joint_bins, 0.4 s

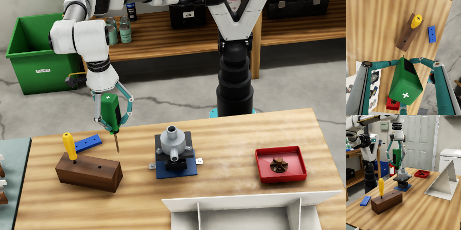R joints 129 48 -118 52 -72 102 21, 639 -434 251, 0 -1 -100, -94 34 0, 38, tips 0 -21 197, 23 14 199, -24 14 199. Torso joints 285. Camera 1637 -219 1198, -73 -3 -68, 4 100 -8

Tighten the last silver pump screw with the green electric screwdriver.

132 119 130 158 139 123 167 33 128 128 128 128 128 128 128 128 128 128
